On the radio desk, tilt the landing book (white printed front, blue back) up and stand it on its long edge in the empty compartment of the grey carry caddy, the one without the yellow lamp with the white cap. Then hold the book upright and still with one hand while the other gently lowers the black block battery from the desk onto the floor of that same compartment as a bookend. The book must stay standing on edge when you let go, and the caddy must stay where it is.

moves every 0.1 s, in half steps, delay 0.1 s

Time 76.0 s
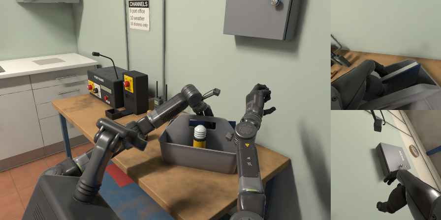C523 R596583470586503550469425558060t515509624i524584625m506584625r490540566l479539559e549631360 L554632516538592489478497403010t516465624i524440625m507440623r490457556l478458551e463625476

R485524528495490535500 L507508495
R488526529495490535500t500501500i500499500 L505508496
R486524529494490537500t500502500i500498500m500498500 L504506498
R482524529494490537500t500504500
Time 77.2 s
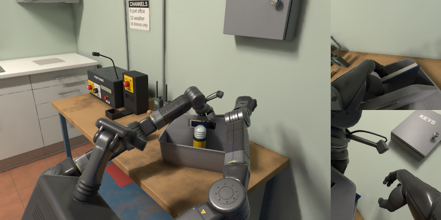C523 R583607492539569561520429567043t515519624i524577625m506578625r490540566l479539559e540618374 L557634515537592490478498403010t515466625i524441625m505441624r490457555l478458551e466622470

R471528529492490529500
R477522522493494525500
R482514514496496517500
R489504505499498507500
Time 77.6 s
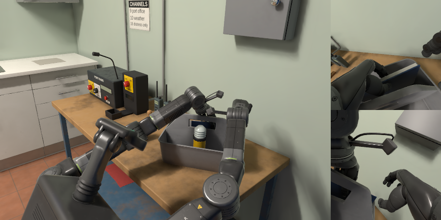C523 R577613497521577560529437572043t515518624i523576625m506577625r490540566l479539559e537621382 L557634515537592490478498403010t515466625i524441625m505441624r490457555l478458551e466622470

hold
R497496497500500500500
hold
R497498499t500501500i500499500m500498500
R501504502t500503500i500498500
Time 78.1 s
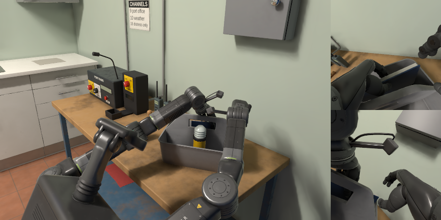C523 R576614498518579559531438572043t515518624i523576625m506577625r490540566l479539559e537621384 L557634515537592490478498403010t515466625i524441625m505441624r490457555l478458551e466622470

R505510507502498499500t500501500i500499500m500499500
R511520515t500502500i500499500
R515528522502498499500t500506500i500497500m500497500r500500498l500500498
R515532526502498499500t500499500i501500500m500501500r500500501l500500501
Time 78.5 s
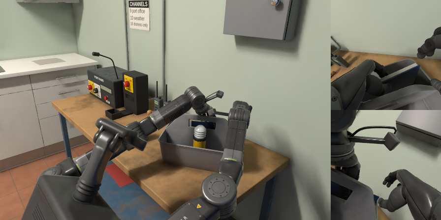C523 R578616500517578560530438572040t515519624i523574625m506575625r490540566l479539559e536623386 L557634515537592490478498403010t515466625i524441625m505441624r490457555l478458551e466622470

R517534525502498499500t500503500i500498500m500498500r500500499l501500500
R513530521t500499500i500499500r500500501l500500501 Lt503470487
R508526514t500502500
R502520510502500499500t499500500
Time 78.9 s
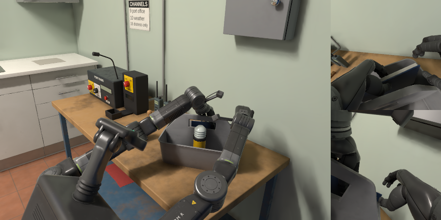C523 R583624506516577561529437572035t515522624i524572625m506573625r490540566l479539559e531628396 L557634515537592490478498403010t515466625i524441625m505441624r490457555l478458551e466622470

R498518505t500502500i500499500m500499500
R497514503t500500501
R496512502t500503500i500498500m500499500
R494510500t500499500i500500501
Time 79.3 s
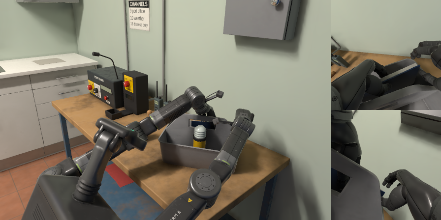C523 R584628509516577562529436572033t515523624i524571625m506572625r490540566l478539560e527629401 L557634515537592490478498403010t515466625i524441625m505441624r490457555l478458551e466622470

R495506498t500499500i500501500e474500521
R494502496i500501500e474496521
hold
hold
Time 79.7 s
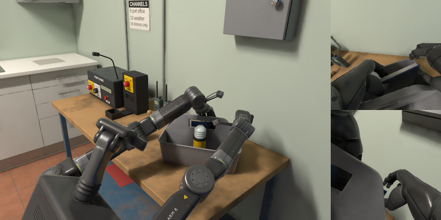C523 R584630510516577562529437572034t515522624i524571625m506571625r490540566l478539560e523628405 L557634515537592490478498403010t515466625i524440625m505441624r490457555l478458551e466623470

L497502497
hold
hold
hold
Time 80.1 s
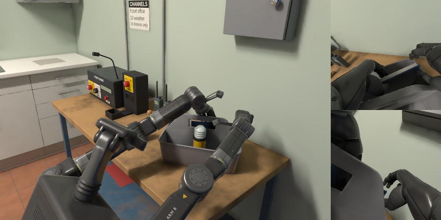C523 R584630510516577562528437572034t515522625i524571626m506571625r490540566l478539560e522628405 L557634515537592490478498403010t515466625i524441625m505441624r490457555l478458551e466623471

hold
Rt500502500i500499500e511510495
R493502494t500506499i500497500m500498500r500500499l501500499e519514492
Rt500508498i500496499m500497499r500500497l501500497e520512492 Lt502470486m500508497
R495502493
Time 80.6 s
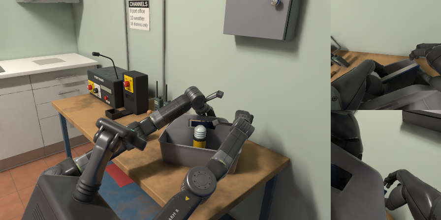C523 R584630510516577562529436572031t515524624i524570625m506570625r490540566l479539559e524629404 L557634515537592490478498403010t515466625i524440625m505441624r490457555l478458551e466623471

Rt501507499i500497500m500498500r500500497l500500497
Ri500499500r500500497l500500498
Rt500503500r500500497l500500498
Rt500503500i500499500m500499500r500501497l500501498
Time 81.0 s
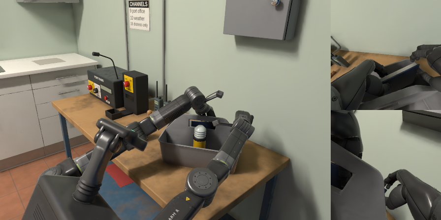C523 R584630510516577562529437572024t516528624i524567625m506568625r490540562l479539556e526630402 L557634515537592490478498402010t515465624i524440625m506440624r490457555l478458551e466623471

Rt500505499i500498500m500498500
Rl500501499
Rt500506499i500498500m500498500r500501499l500501499
Rm500498500
Ri500498500
Rt500505499m500498500r499501499
Rt500506499i499497500
hold
Rm500499500
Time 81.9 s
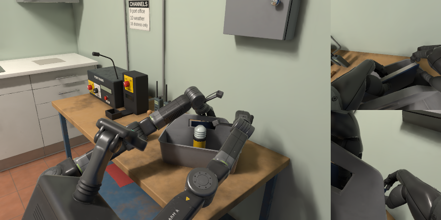C523 R584630510516577562529437572018t515531624i523564626m506563625r490542558l478541553e526630402 L557634516537592490478498402010t515465624i524440625m506440624r490457555l478458551e466623471

Rt501508498i500496498m500498499
R493498492r500501499l500500499
R494498490i500496499m500498499r500501498 Lt501477491i498513495m500506498
R494498490t501507498 Lt500492498i499505499m500502500
R494498490t500503500i500497500m500501501r500499500l501500500 Lt500501500i500499500m500499500
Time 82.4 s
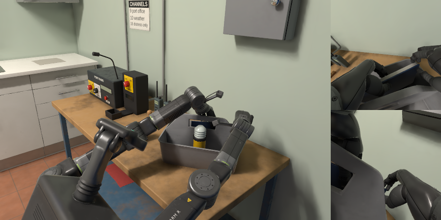C523 R584630509516577562529437572016t515532624i524564625m506561624r490543557l478541552e528631400 L557634515537592490478498402010t515466624i524440625m506440624r490457555l478458551e466623471

R492498490r500499502l501500501 Li500498500m500499500
R492500490t501502500r500499503l501499502 Lt500501500i500498500m500498500e497498503
Rt501503499i499496499 L497500499t500501500i500497500m500497500
Ri499495499m500499500 Lt501505499i500496500m500495500r500501501l500501501
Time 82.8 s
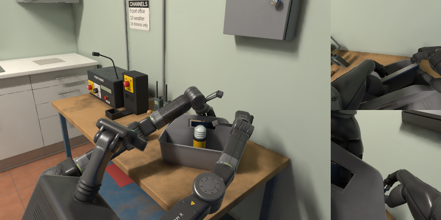C523 R584630508517577562529436572016t515532624i524564626m506562625r490542558l478541553e531631397 L558634515538592489478498403015t515468625i523438626m506439624r490457556l478458551e465623472

Rr500500501l500500501 Lt501504499r500502504
Rt501504500 L493498499m500498501r500501503l501502505
Rt502505499i499494498r500500499l501500500 Lt500501500r500501507l501501503
Rt502506499m500499500l501500499 Lt500499500r500501506l501501506
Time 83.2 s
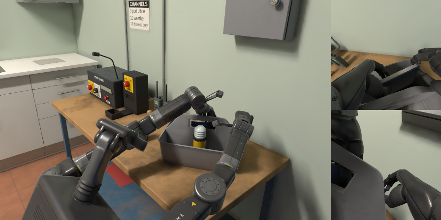C523 R584630508516577562529436572015t515533624i524564626m506561625r490542560l478540554e531631397 L558634516538592489478498403024t515473624i523434626m506434624r490459559l478460553e465622471

Rt502506498i499493498m500498499r500501498l500501498 Lr500500504
Rt501503499i499494498m500500499 Lr500500503l500500504
Rt501501500i499495499m500501501 Lr500500504l500500502
Rm500502501r500499501l501499501 L495500498
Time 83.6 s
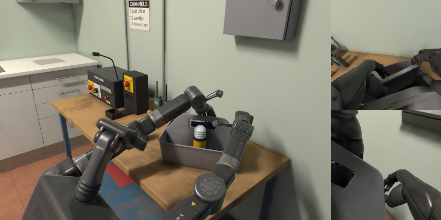C523 R584630508516577562529436572013t515534624i524564626m506560624r490542558l478541553e531631397 L558633516538592489478498403023t515473624i524434626m506434625r490459563l479461559e465622471

Rt502503499i499494498 L493496499r499500505
Rt502504499m500499499 L488486498
Rt502504499i499493498 L481474501
Rt502505499i499492498r500501499l500501499 L471460503502500499500r500500499
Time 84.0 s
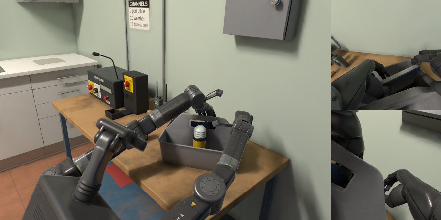C523 R584630508516577562529436572014t515534624i524565626m506561625r490541559l479540554e531631397 L557632516538592489478497403023t515473624i524434626m506434625r490460568l479461560e465620469

Rt502506499m500499500r500501498 L463454509t500503500i500497500m500497500
Rl500501498 L451458522503502501500t500507500i500494500m500493500r500500498
Rt502504499r500501498 L440464533502506504500t500503500i500497500m500497500e464488534
Rt501502500i499494499m500501501r500500499 L432468550503508503500t500506500i500494500m500494500e459486543
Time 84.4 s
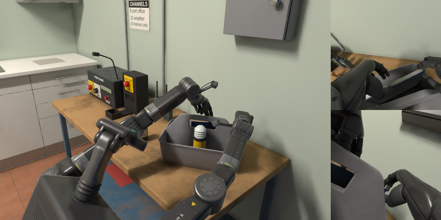C523 R584630508516577562529436572013t515534624i524564626m506560624r490542558l478541552e531631397 L551623519538592490477499403030t515476624i524431626m506431625r490460568l479461560e461616472

Rt501501500r500499501l501499501 L424470557504508505500t500501500i500497500m500498500
Rt501502499m500501500r500499502l501499502 L420478552505510507500t500507500i500493500m500493500
Rt502503499 L419482544507512508500t500511500i500489500m500489500
Rt502505498i499493498m500499499 L414492529508516510500t500516500i500485500m500484500
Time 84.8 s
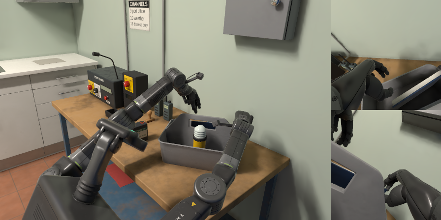C523 R584630508516577562529436572014t515533624i523564626m506561625r490542558l479540553e532631397 L536617532534594491471501404040t515480624i524426626m506426625r490460567l479461560e451614483

Rt502506499r500501499l500501499 L409500509511520511500t500517500i500483500m500483500
R496500495i499492498 L403508495512522514500t500518500i500484500m500483500
Rt502506499r500501498l500501498 L398512488513524516500t500517499i500485499m500483500
L396512484514526518500i500490499
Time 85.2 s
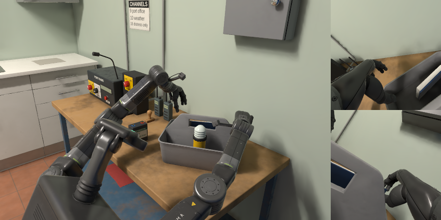C523 R584630508516577562529436572013t515534624i523564626m506560624r490542558l478541553e532631397 L516617537525597495458506410082t515502625i524405626m506405626r490460567l479461560e433621500

L396512484514526518500i500495499e412526532
L398512483514526518500
L396512484514526518500
Rt502505498 L401518486513526516500
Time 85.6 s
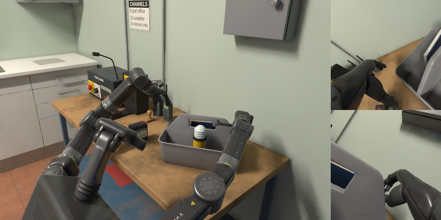C523 R584630508516577562529437572013t515534624i523564626m506560624r490543557l478542551e531631397 L492620536513599504440511420096t515511623i524395625m506394625r490460567l479461560e413628509

L409520490512524514500i500499500
Rr499500499 L423526497510518513500
L442534506506514510500
L460538514503510507500
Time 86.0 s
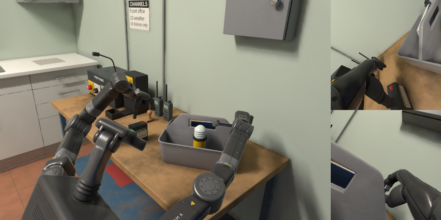C523 R583630508516577562529437572013t515534624i523564626m506560624r490543556l478542551e531631397 L471626536504599513427511433096t515512623i524395624m506394625r490460567l479461560e395635512

L473540518502506506500
L480534515503504503500
L486522508503504501500
L493508503
